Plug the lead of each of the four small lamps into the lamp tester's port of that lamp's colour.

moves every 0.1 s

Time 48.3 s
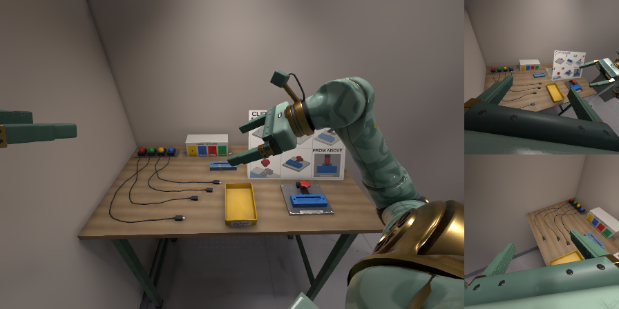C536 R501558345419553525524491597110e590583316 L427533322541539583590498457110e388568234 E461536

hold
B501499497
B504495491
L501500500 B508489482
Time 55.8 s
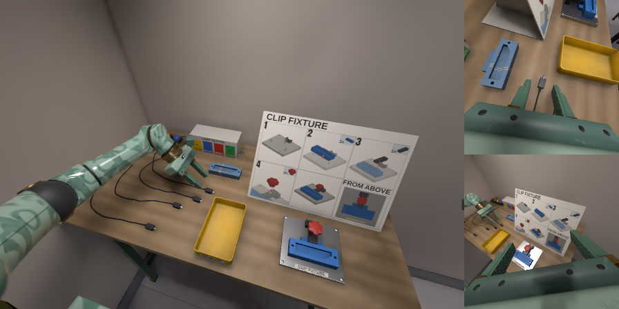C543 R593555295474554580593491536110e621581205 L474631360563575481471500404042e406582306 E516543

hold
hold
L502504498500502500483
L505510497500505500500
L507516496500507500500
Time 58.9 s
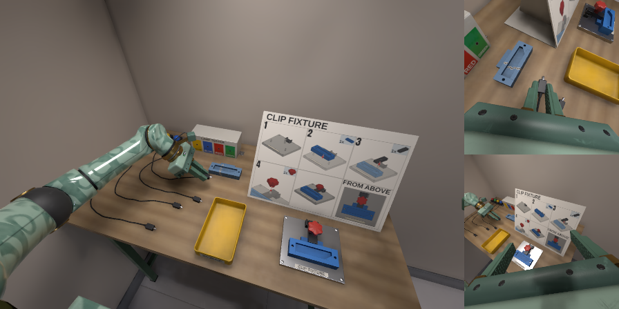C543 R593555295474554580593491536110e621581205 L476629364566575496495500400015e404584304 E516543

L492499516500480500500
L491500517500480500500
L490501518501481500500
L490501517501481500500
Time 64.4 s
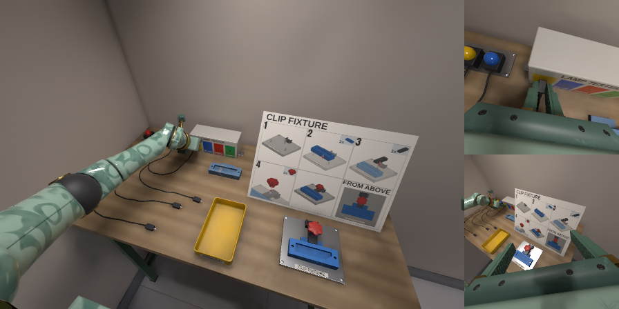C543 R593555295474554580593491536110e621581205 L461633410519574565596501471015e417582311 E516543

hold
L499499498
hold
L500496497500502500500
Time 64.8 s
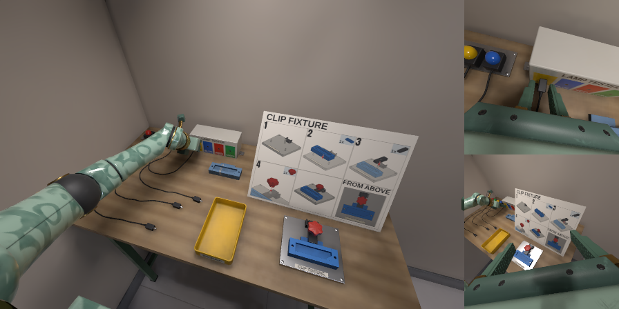C543 R593555295474554580593491536110e621581205 L461633410519574565596501471027e417582311 E516543

L500489492500507500500
L499483485499512500500
L499481478499516500500
L500484475499519500515
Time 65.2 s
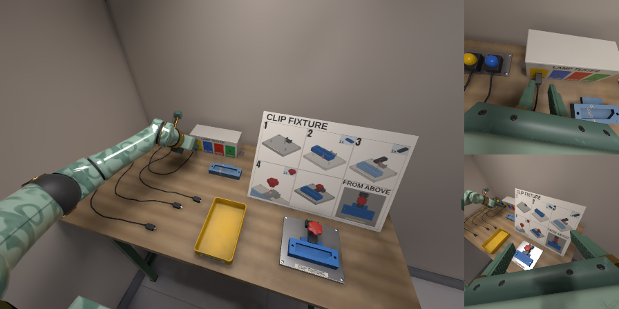C543 R593555295474553580593491536110e621581205 L461626403530574560589501454031e408580309 E516543

L501489476500520500500
L502494478500520500500
L503497477499520500500
L503499476499520500500
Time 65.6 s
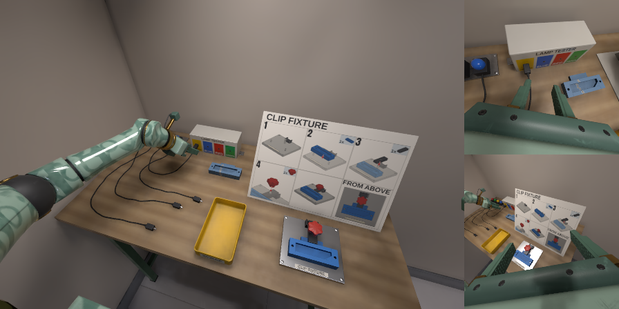C543 R593555295474553580593491536110e621581205 L461624393545575549572502431042e399576305 E516543

L503501475499520500500
L504503475499520500500
L504503474499520500500
L503503474499520500500
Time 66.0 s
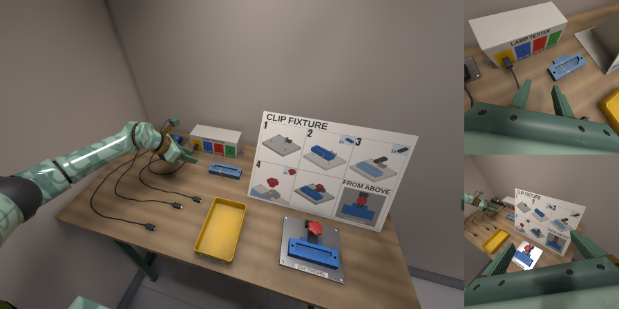C543 R593555295474554580593491536110e621581205 L463625383556575534550502413042e395575303 E516543

L503503474499520500500
L503503474500520500500
L503503474500520500500
L503503474499519500500
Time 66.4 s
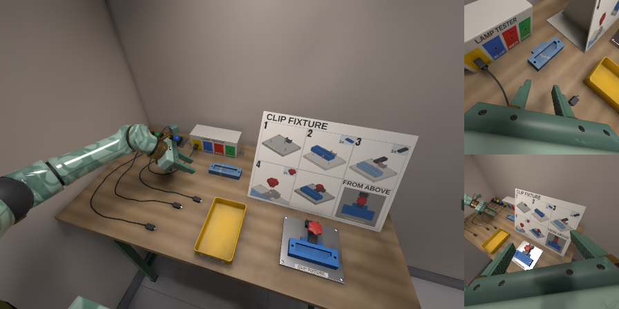C543 R593555295474554580593491536110e621581205 L464627372563576517524502403042e392574302 E516543

L503503474499519500500
L502502474499519500500
L501502474499520501500
L501503474499520501500
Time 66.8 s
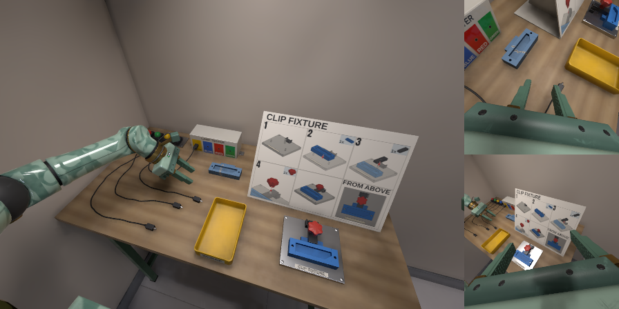C543 R593555295474554580593491536110e621581205 L464628361565576498496501400042e391573302 E516543

L502503475499519500500
L501504477499519500500
L501505480499518500500
L500507484500515500500
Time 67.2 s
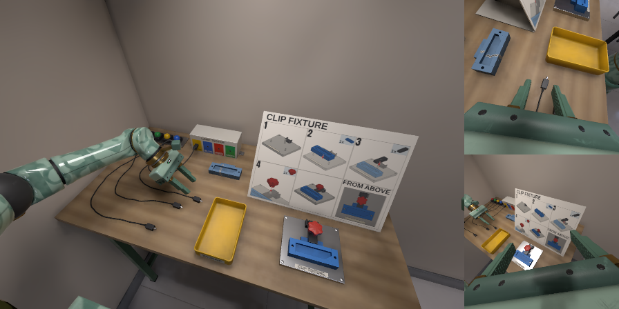C543 R593555295474554580593491536110e621581205 L465630352562576481470500405042e393572303 E516543

L500510489500510500500
L500508494500506500500
L500504497
hold
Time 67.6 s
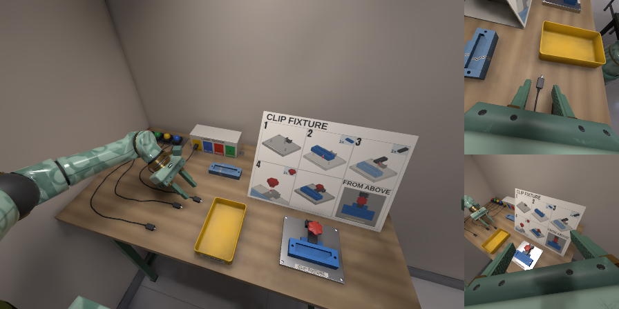C543 R593555295474554580593491536110e621581205 L465633350560576476462500407042e394573304 E516543

hold
hold
L500500500
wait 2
L505509498500502501483
L509517497500503501500
L510520497
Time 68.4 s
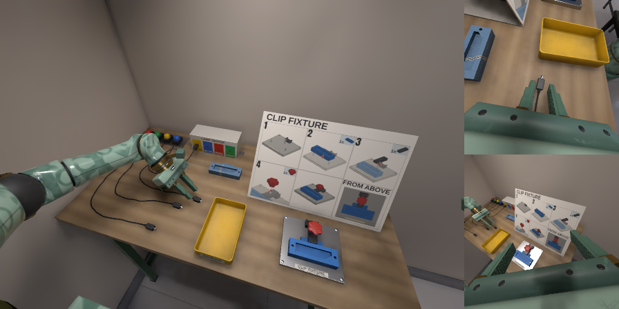C543 R593555295474554580593491536110e621581205 L467636349559577475460500408025e397575305 E516543

L506517497500501500500
L503511498
L501506499
L500503500
